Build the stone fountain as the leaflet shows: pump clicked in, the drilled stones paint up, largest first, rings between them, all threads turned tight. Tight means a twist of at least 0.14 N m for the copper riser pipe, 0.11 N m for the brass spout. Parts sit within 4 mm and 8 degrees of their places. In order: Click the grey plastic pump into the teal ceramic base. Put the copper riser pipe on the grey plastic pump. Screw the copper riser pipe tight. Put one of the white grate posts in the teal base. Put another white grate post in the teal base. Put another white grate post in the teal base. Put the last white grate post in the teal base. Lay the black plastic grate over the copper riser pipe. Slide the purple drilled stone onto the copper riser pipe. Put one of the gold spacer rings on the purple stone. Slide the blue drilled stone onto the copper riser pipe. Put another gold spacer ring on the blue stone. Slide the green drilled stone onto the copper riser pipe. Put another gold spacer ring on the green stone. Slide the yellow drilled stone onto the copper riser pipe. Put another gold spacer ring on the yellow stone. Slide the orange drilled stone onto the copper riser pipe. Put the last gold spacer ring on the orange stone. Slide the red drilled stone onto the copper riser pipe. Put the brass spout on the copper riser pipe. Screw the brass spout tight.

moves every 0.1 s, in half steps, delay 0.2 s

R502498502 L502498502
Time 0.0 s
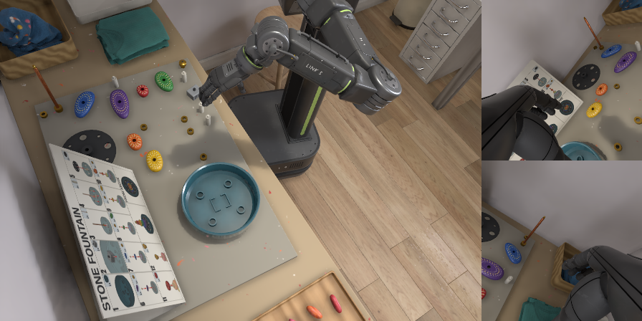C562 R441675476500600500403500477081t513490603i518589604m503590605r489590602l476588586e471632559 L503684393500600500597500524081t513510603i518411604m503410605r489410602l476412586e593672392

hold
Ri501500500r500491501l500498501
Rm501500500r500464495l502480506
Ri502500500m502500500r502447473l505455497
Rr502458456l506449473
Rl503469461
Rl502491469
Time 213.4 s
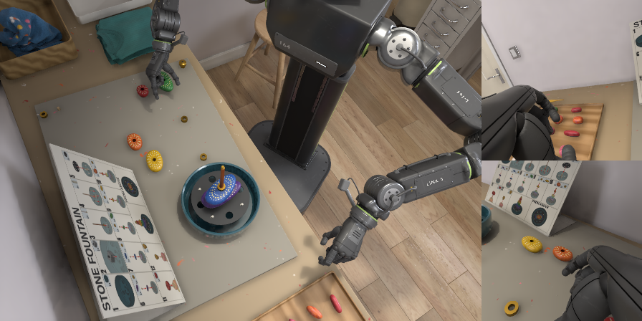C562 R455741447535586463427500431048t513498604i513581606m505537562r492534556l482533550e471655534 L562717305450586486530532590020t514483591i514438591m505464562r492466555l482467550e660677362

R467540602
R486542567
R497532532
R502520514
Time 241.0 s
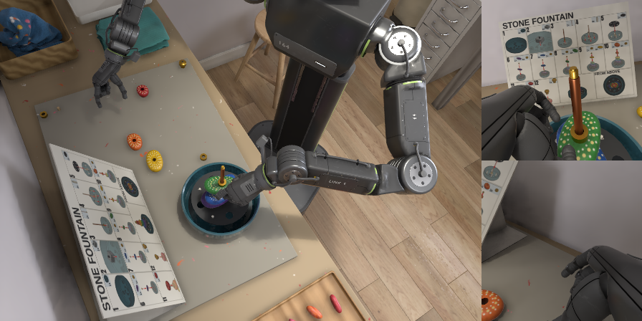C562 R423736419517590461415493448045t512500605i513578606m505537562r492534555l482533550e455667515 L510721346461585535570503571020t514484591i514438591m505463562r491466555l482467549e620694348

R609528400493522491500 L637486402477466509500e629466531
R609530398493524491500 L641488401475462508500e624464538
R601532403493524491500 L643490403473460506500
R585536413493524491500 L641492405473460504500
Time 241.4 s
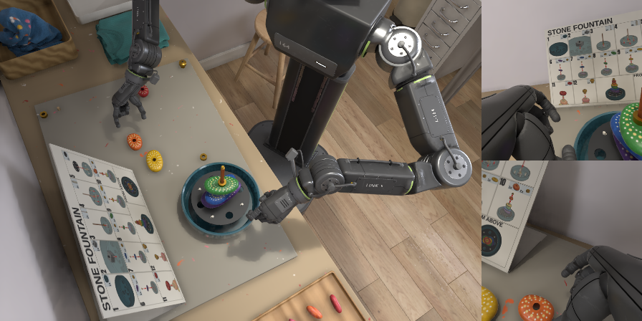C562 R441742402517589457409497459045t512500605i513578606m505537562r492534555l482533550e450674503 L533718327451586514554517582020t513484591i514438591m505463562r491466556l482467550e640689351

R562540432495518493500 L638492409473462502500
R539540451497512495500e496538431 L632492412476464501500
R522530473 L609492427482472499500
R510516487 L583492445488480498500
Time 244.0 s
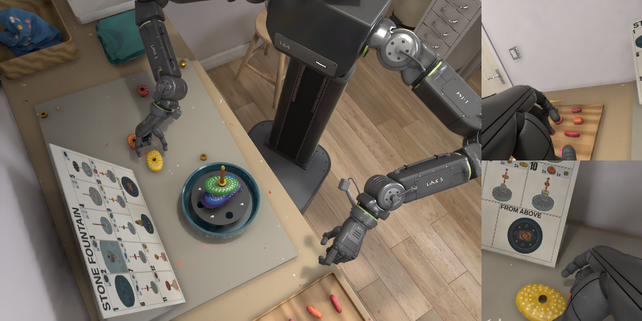C562 R452753388516587453405500469045t512500605i513578606m505537562r492534555l482533550e448687483 L563716305450585486530533590020t513484591i514438591m505463562r491466556l482467550e661678362

R505520491t500503500i500496500
Rt500503500i500496500
R502504500t500503500i500496500
Rt500503500i500496500
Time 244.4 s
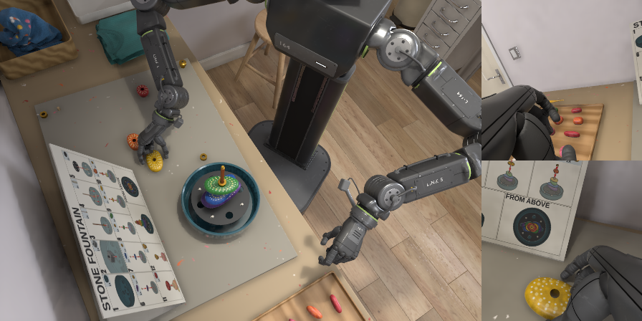C562 R452758385516587453405500469038t512504605i513573606m505537562r492534555l482533550e449690480 L563716305450585486530533590020t513484591i514438591m505463562r491466556l482467550e661678362

Rt501503500i500496500
Rt501503500i500496500
Rt500503500i500501500
Rt500504500
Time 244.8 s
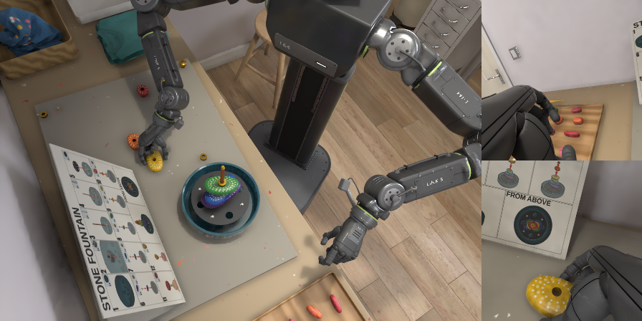C562 R452758385516587453405500469033t513508605i513569606m505537562r492534555l482533550e449690480 L563716305450585486530533590020t513484591i514438591m505463562r491466556l482467550e661678362

Rt500504500
Rt499500500i500499500
Rt500507499i500491499m500500499r500500499l500500499
Rt501515498i501483498m500500497r500500497l500500498
R500496502t501521496i502479496l501500498
R502478502500498500500m500500497l501501498
R504456499500494500500t501523496i502478496m500500497r500500498l501501498
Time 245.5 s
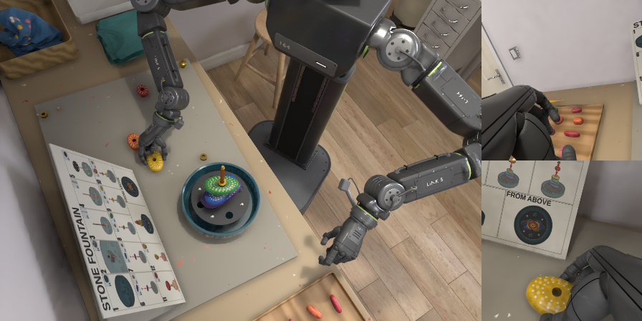C562 R453758385516587453405500469028t513512604i513568605m505537560r492534554l482533549e449690480 L563716305450585486530533590020t513484591i514438591m505463562r491466556l482467550e661678362

R515422494500478500500r500500498
R530398488500460500500t502523495m500500497r500500498l500500498e487444520
R548384479500444500500r500500498l500500498e486436516
R563380471498434500500e487436506
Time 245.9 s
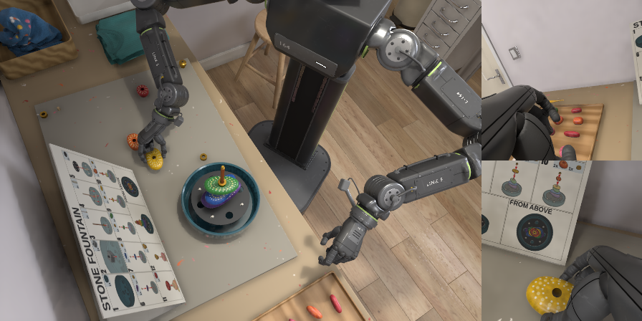C562 R454751385518587454407500463027t512513605i512568605m506537557r492534551l483534546e447685482 L562716305450585486530533590020t513484591i514438591m505463562r491466556l482467550e661678362

R572380464498428500500t502522495m500500498r500500498l500500498
R577380458498424500500
R581380453498424500500
R584380449498424500500m500501499r500501499l500501499
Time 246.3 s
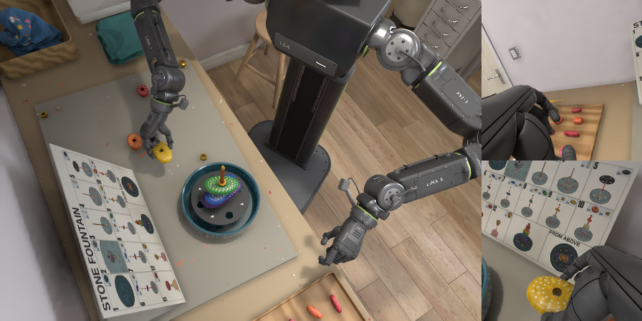C562 R464733380533587463425500433027t512513605i512568605m506537554r492534549l482534544e446675482 L563716305450585486530533590020t513484591i514438591m505463562r491466556l482467550e661678362

R587380446498424500500
R587382442498424500500
R589386440500424498500
R590390436500424498500r500501499
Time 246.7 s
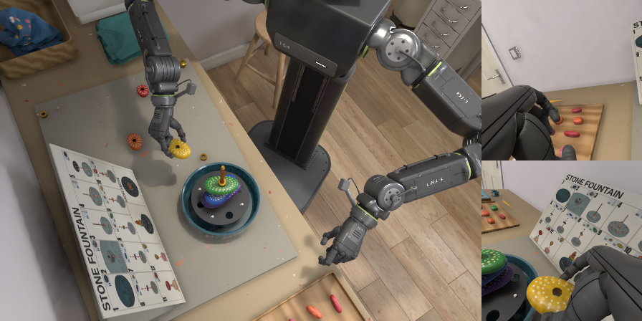C562 R477714372545587480458500409027t512513605i512568605m506538553r492535548l482535543e445667473 L563716305450585485530533590020t513484591i514438591m505463562r491466556l482467550e661678362

R590398434498422498500
R591408432498424498500e534480374
R584430433498428498500
R576454438498434498500
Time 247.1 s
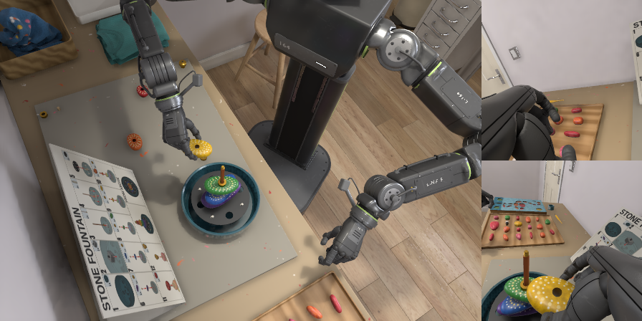C562 R491698362549587500499501400027t512513605i512568605m506538553r492536547l482535543e448662455 L563716305450586485530533590020t513484591i514438591m505463562r491466556l482467550e661678362

R555490451498448498500
R537518469498462498500
R518524484
R508514497498490500500
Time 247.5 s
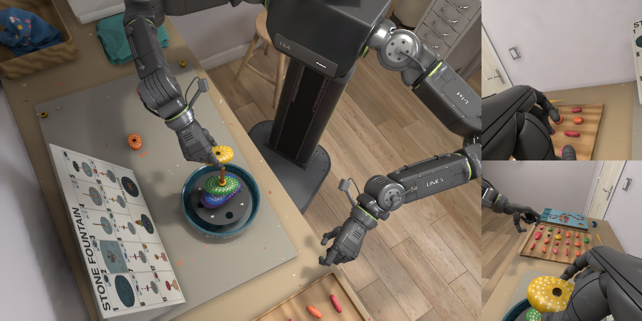C562 R502692353547587517533501406027t512513605i512568605m506538553r492536547l482535543e455664438 L563716305450585486530533590020t513484591i514438591m505463562r491466556l482467550e661678362

R502506502
hold
hold
hold
